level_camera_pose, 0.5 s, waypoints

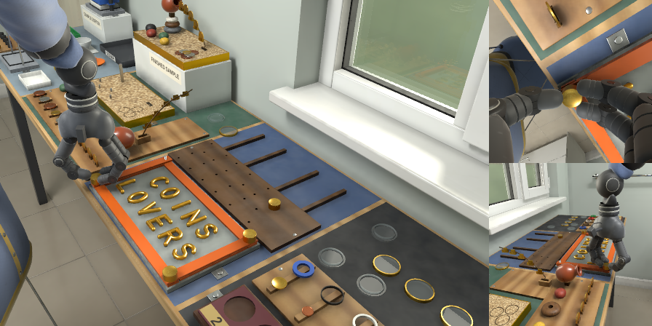R -315 604 847, -1 100 0, 100 1 3, 15, tips 0 -21 158, 15 17 160, -15 18 160. Base. Camera 623, 1 55 84, 100 -2 0
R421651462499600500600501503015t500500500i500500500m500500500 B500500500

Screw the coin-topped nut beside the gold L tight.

R421651462499600499560500420000t500514493i500488494m500486493
